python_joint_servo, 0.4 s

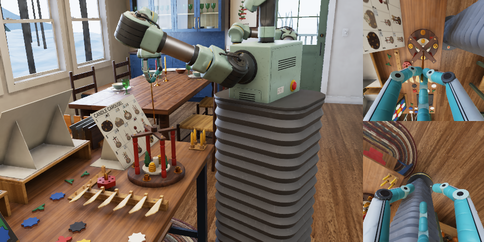R joints 114 69 -99 119 -117 120 -15, 389 -351 356, 0 0 -100, -90 -43 0, 44, tips 0 -30 146, 26 15 147, -26 15 147. L joints 135 57 -113 117 -98 112 -106, 388 282 433, 1 -3 -100, -59 -80 2, 0, tips 0 6 146, 9 -5 146, -7 -3 146. Torso joints 485. Base. Camera -618 1187 672, 65 -70 -30, -74 -67 -3
right.servo_j([1.989, 1.198, -1.730, 2.085, -2.039, 2.095, -0.267])
right.gripper.move(0.044)
right.move_thumb(0.000, -0.030, 0.146)
right.move_index(0.026, 0.015, 0.147)
right.move_middle(-0.026, 0.015, 0.147)
left.servo_j([2.350, 0.988, -1.964, 2.045, -1.710, 1.952, -1.855])
left.gripper.move(0.000)
left.move_thumb(0.000, 0.006, 0.146)
left.move_index(0.009, -0.005, 0.146)
left.move_middle(-0.007, -0.003, 0.146)
torso.move(0.485)
base.move(0.000, 0.000, 0.000)

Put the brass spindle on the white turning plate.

right.move_index(0.026, 0.015, 0.146)
left.servo_j([2.344, 1.005, -1.975, 2.048, -1.724, 1.947, -1.868])
left.move_thumb(0.000, -0.003, 0.141)
left.move_index(-0.003, 0.002, 0.139)
left.move_middle(0.007, 0.003, 0.138)
